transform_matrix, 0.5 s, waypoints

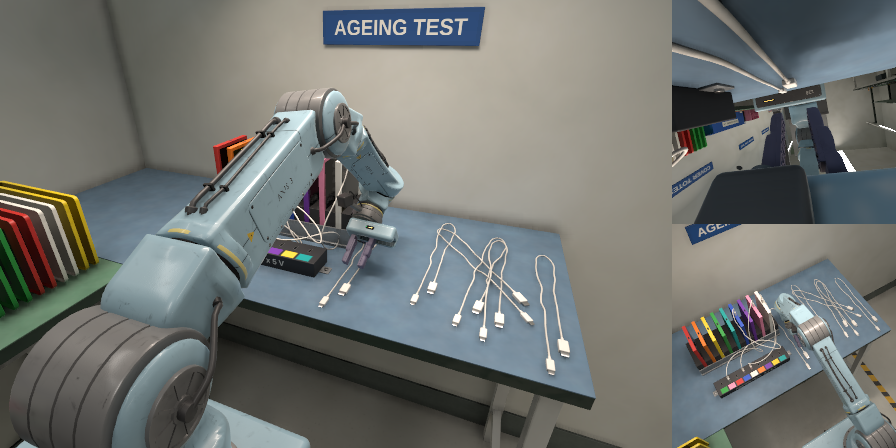R 554 -17 851, -81 9 -58, -11 -99 0, 24. Camera -77 -248 1271, 82 34 -45, 38 -92 0
matrix: 0.573 -0.109 -0.812 0.554 -0.067 -0.994 0.087 -0.017 -0.817 0.005 -0.577 0.851; gripper: 0.024

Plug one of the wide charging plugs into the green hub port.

matrix: 0.573 -0.110 -0.812 0.522 -0.066 -0.994 0.087 -0.016 -0.817 0.004 -0.577 0.819
